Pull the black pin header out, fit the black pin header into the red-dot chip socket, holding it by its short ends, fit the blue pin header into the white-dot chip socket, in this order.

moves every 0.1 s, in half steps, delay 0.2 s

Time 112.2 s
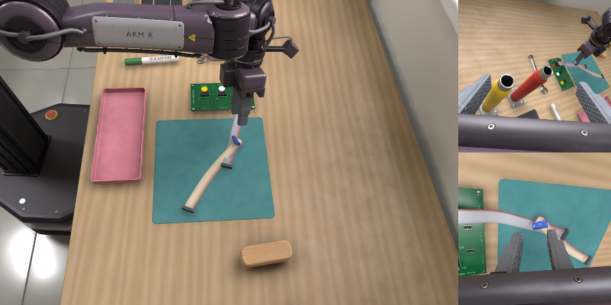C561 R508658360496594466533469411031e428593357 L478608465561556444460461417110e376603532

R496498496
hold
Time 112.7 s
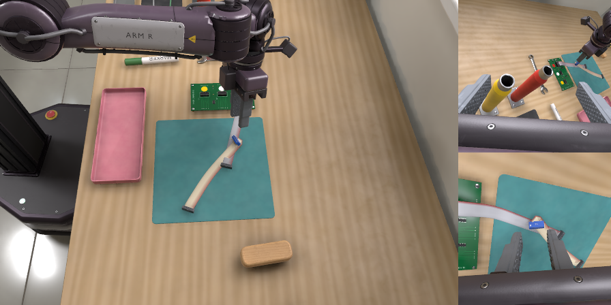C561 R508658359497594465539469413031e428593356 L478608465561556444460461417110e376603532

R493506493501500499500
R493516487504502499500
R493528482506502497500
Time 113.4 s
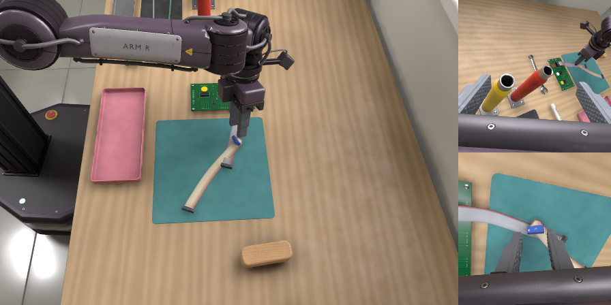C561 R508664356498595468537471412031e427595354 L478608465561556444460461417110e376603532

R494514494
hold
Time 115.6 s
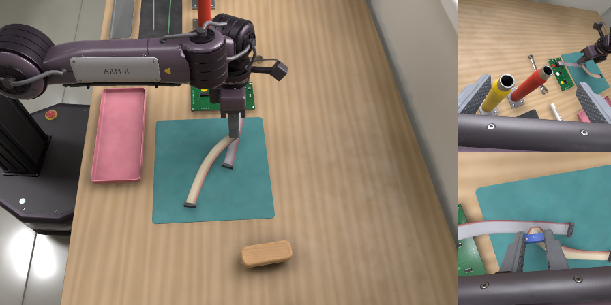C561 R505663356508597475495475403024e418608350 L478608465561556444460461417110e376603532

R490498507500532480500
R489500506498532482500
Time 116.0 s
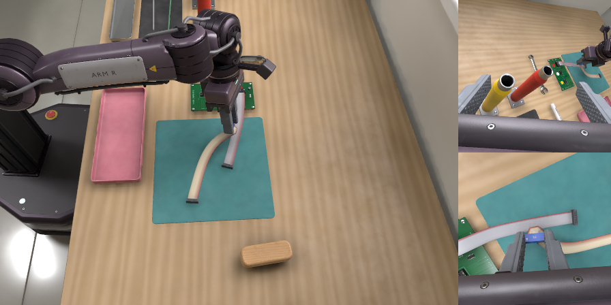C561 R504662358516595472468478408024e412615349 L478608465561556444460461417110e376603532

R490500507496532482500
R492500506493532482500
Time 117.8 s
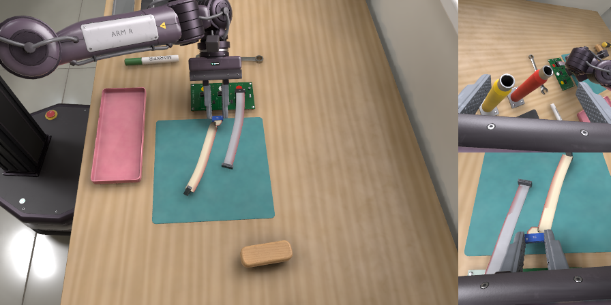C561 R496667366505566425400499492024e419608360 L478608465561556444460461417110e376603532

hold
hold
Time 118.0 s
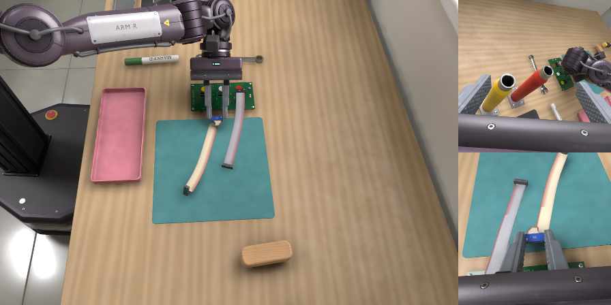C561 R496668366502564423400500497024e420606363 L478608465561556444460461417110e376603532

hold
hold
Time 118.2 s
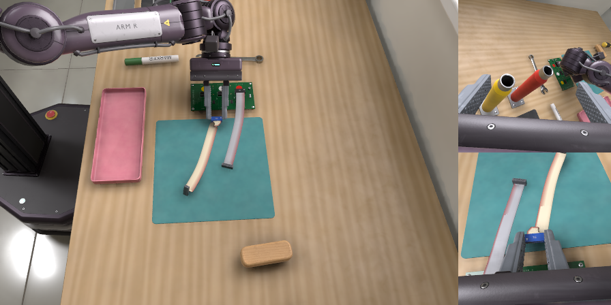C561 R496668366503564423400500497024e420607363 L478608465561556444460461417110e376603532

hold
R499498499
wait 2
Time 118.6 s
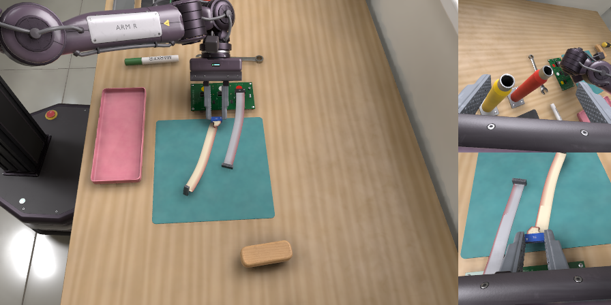C561 R496668366503564423400500497024e420606363 L478608465561556444460461417110e376603532

hold
R499504499
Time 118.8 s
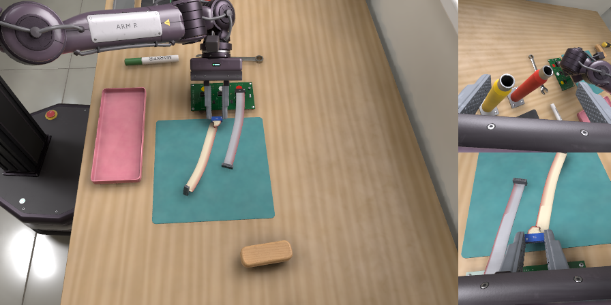C561 R496668366503564423400500497024e420606363 L478608465561556444460461417110e376603532

R497508500
R496506501
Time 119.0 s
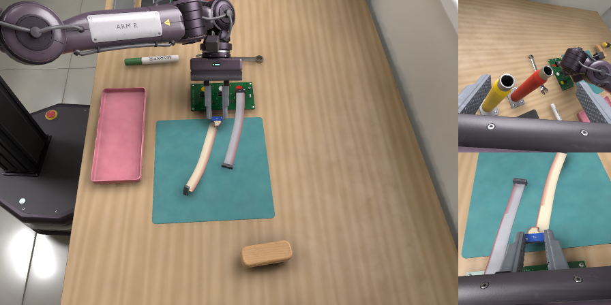C561 R496669366503564423400500497024e420606364 L478608465561556444460461417110e376603532

R496504501
hold
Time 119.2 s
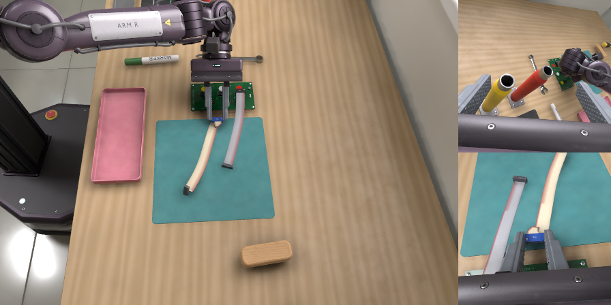C561 R496669367503564423400500497024e420606365 L478608465561556444460461417110e376603532

hold
hold
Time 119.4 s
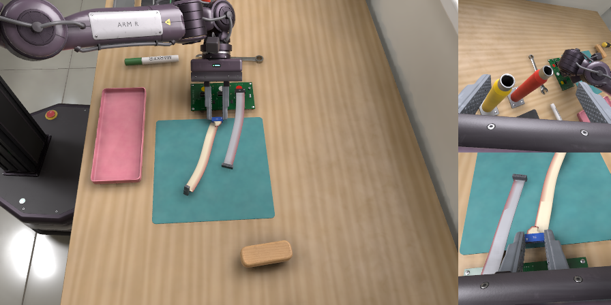C561 R496670367503564423400500497024e420606365 L478608465561556444460461417110e376603532

hold
R497500497501500501510
R497500497501500501507
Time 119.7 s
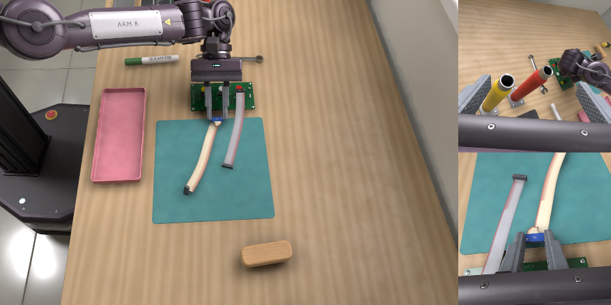C561 R496670367503564423400500497024e420606365 L478608465561556444460461417110e376603532

hold
hold
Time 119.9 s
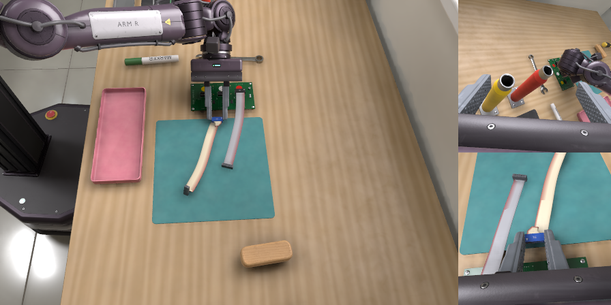C561 R496670367502564423400500497024e420605366 L478608465561556444460461417110e376603532

hold
hold
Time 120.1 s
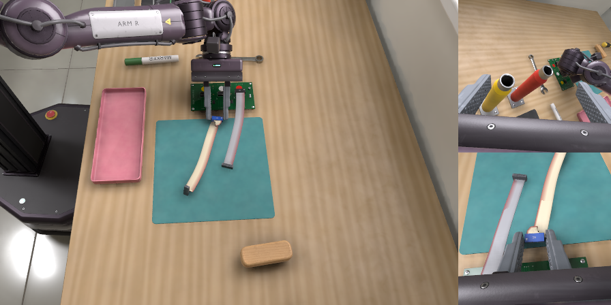C561 R496670367502564423400500497034e420606366 L478608465561556444460461417110e376603532

hold
hold
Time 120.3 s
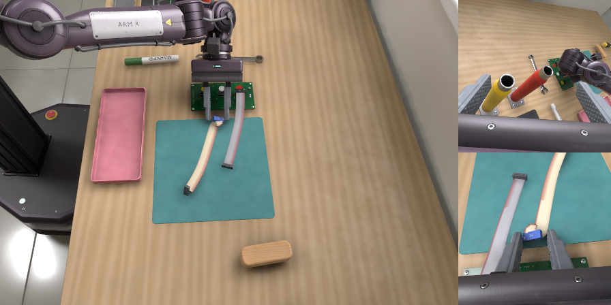C561 R496670367502564423400500497031e420606366 L478608465561556444460461417110e376603532

hold
hold
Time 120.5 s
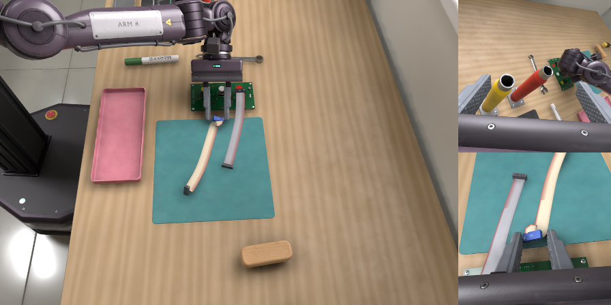C561 R496670367502564423400500497031e420606366 L478608465561556444460461417110e376603532

hold
R497496497e501504501 L497496497e507504501
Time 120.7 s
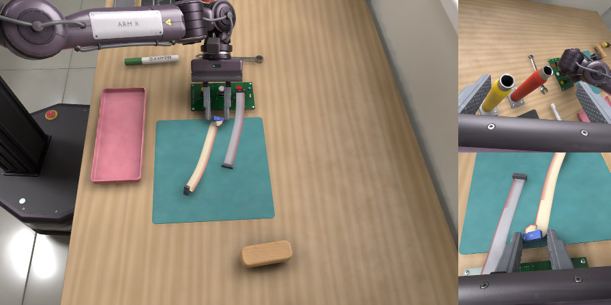C561 R496670367502564423400500497031e420606366 L478608465561556444460461417110e376603532

Re501516496 Le511508503
Re501524490 Le516514504
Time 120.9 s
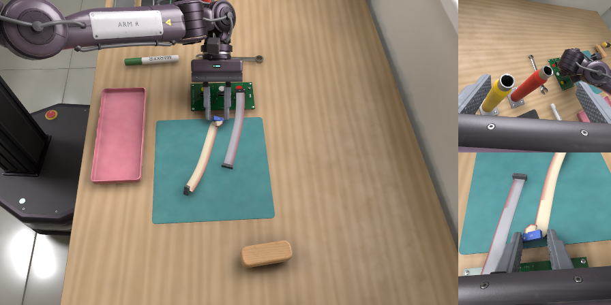C561 R496670367502564423400500497031e420606366 L478608465561556444460461417110e376603532

Re503528489 Le518516504
Re503530489 Le520516505
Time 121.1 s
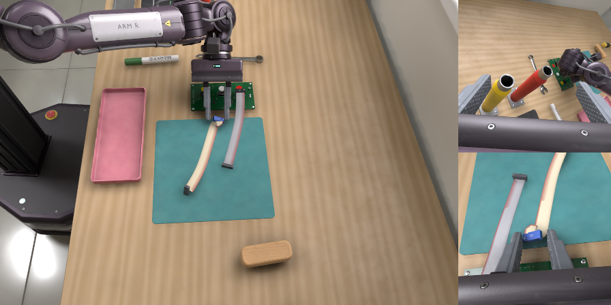C561 R496670367502564423400500497031e420608364 L478608465561556444460461417110e377604532

R496498499e504528493 Le517516506
Re504522496 L497498500e516512504
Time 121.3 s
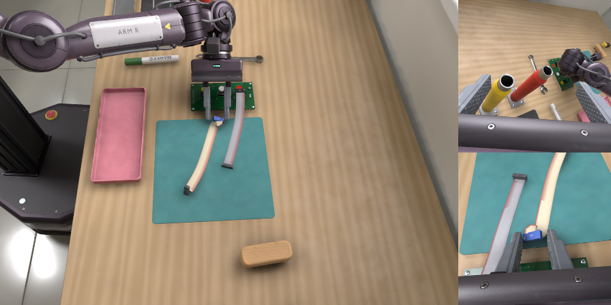C561 R496670367503564424400500496031e420613361 L478608465561556444460461417110e380606533

R497500497 L497500500e510508501
R497500497
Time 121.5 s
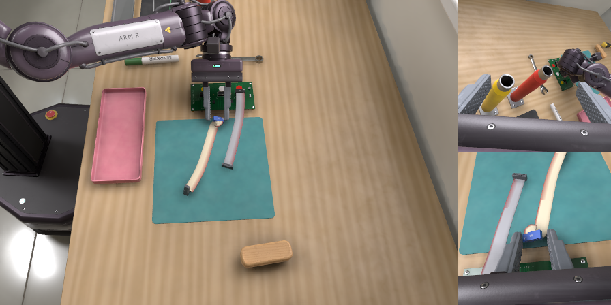C561 R496670367503564423400500497031e420616360 L478608465561556444460461417110e381608534

hold
hold
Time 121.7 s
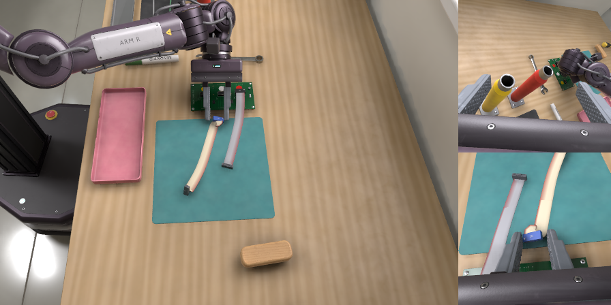C561 R496670367502564423400500497031e420617360 L478608465561556444460461417110e381608534

hold
hold
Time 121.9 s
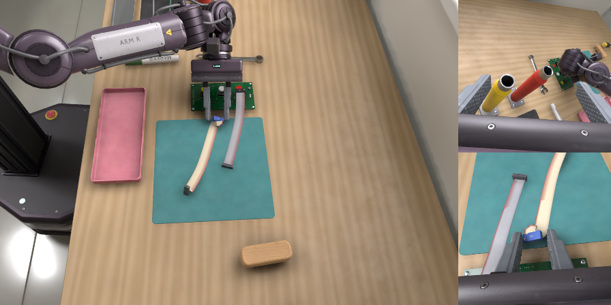C561 R496670367502564423400500497031e420617360 L478608465561556444460461417110e381608534

R499498499506502503500
R499498499513504507500
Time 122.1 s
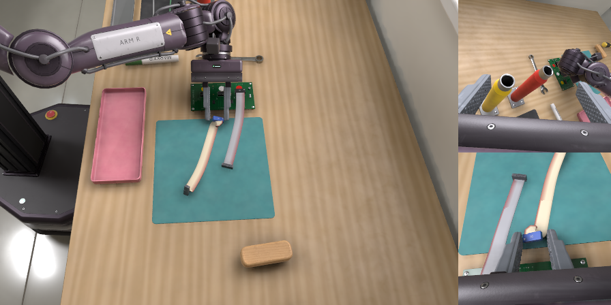C561 R496670367502564423400500497031e420617360 L478608465561556444460461417110e381608534

R497498497518504513500
R496498496521504515497
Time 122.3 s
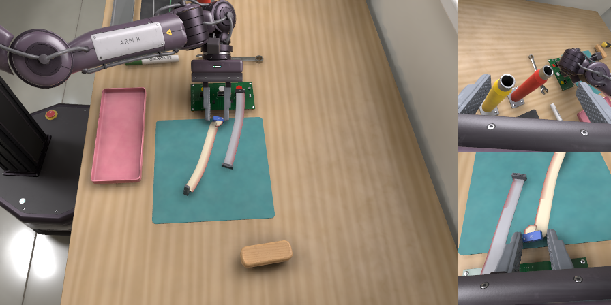C561 R496670367501567425400498498031e420616360 L478608465561556444460461417110e381608534

R499498496526506517500
R501498496527506518500
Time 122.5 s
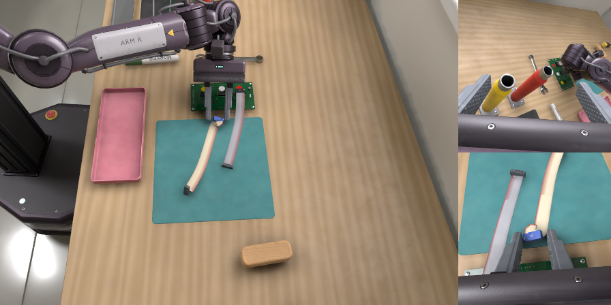C561 R496670367496572431400493499031e420616361 L478608465561556444460461417110e381608534

R500496497527506518500
R497496497527506518500
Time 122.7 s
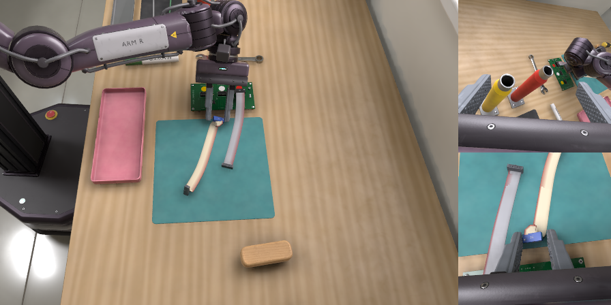C561 R497670366489578438401486500028e422615362 L478608465561556444460461417110e381608534

R496496496527506518500
R497496497526506517500
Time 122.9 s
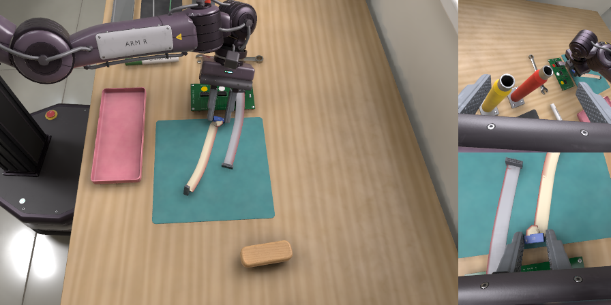C561 R497670366482583447402479501028e423612363 L478608465561556444460461417110e381608534

R496498499521506513500
R496496499516504510500
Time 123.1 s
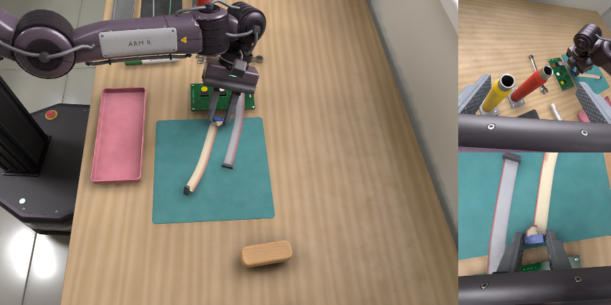C561 R497669366476586454404473501028e424611364 L478608465561556444460461417110e381608534

R494496497510502507500
R494496497507502504500
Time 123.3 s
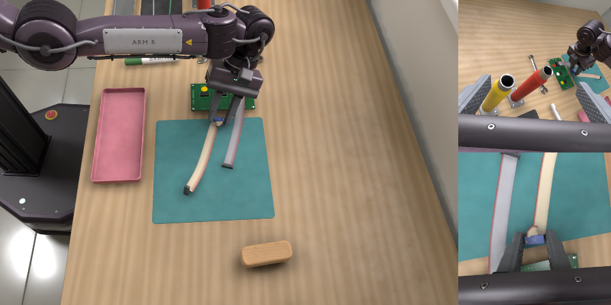C561 R497669366470588462405468500028e426607365 L478608465561556444460461417110e381608534

hold
hold
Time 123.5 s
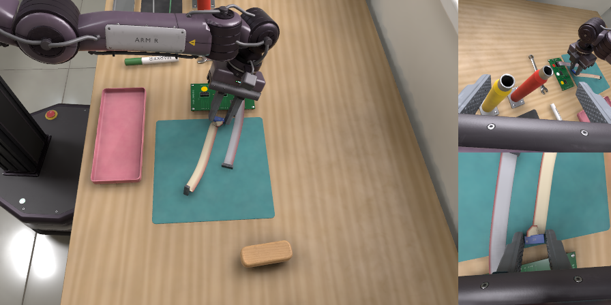C561 R497669366467588466406465500028e428603366 L478608465561556444460461417110e381608534

hold
hold
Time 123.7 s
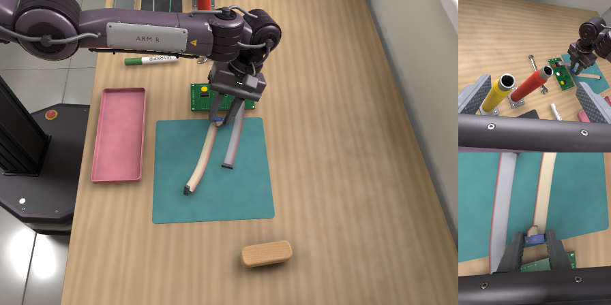C561 R497669366466588467407464500028e428602366 L478608465561556444460461417110e381608534

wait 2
R490496496
hold
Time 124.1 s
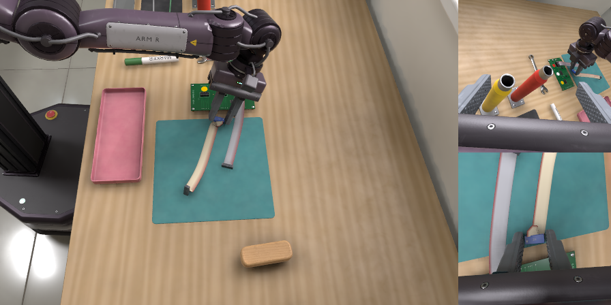C561 R497669366466588467407464500028e428602366 L478608465561556444460461417110e381608534

hold
hold
